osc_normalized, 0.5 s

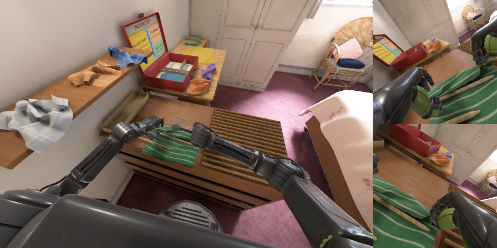R 477 57 759, 9 17 -98, 99 -10 8, 0, tips 16 45 122, 22 56 125, 4 54 124, -13 52 122, -28 53 110. L 463 233 781, 24 -22 -95, -96 11 -27, 17, tips 17 -25 107, 17 -69 108, 7 -43 74, -10 -40 66, -21 -39 60. Base. Head 12 50. Camera 97 18 1313, 63 13 -77, 21 -98 0

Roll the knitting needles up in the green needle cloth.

[0.121, -0.029, 0.077, 0.032, -0.045, 0.000, 1.00, 0.000, 0.000, 0.000, 0.000, 0.000, 0.000, 0.000, 0.000, 0.000, 0.000, 0.000, 0.000, 0.000, 0.000, 0.000, 0.000, 0.000, 0.000, 0.000, 0.000, 0.000, 0.65, 0.000, 0.000, 0.000, 0.000, 0.000, 0.000, 0.000, 0.000, 0.000, 0.000, 0.000, 0.000, 0.000, 0.000, 0.000, 0.000, 0.000, 0.000, 0.000, 0.000]
